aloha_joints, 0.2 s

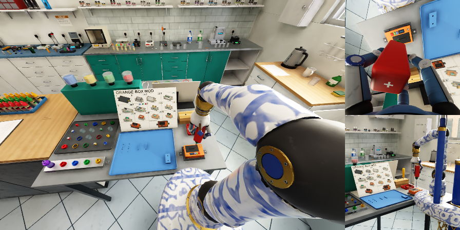R joints -10 -8 -12 126 0 62 -46, 353 -11 218, 0 2 -100, 71 70 1, 25, tips 0 -47 145, 9 3 146, 0 5 145. Torso joints 593. Base. Camera 19 144 717, 68 -6 -73, -9 -100 0
[-0.167, -0.135, -0.202, 2.202, -0.009, 1.074, -0.806, 0.18, 0.000, -0.047, 0.145, 0.009, 0.003, 0.146, 0.000, 0.005, 0.145, 0.593, 0.000, 0.000, 0.000]

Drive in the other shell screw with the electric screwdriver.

[-0.111, -0.094, -0.228, 2.153, -0.002, 1.079, -0.609, 0.29, 0.000, -0.004, 0.129, -0.035, -0.020, 0.096, 0.036, -0.021, 0.097, 0.593, 0.000, 0.000, 0.000]
